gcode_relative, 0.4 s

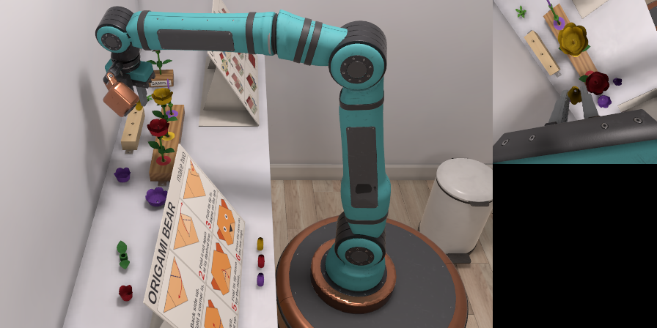R 690 -99 230, -4 -16 -99, -97 23 0, 22. Base. Camera 297 1019 1048, 7 -74 -67, -100 -10 0

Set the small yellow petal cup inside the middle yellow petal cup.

G91 G1 X-13.2 Y-45.9 Z7.0 A0.0 B0.0 C0.0 S21.2
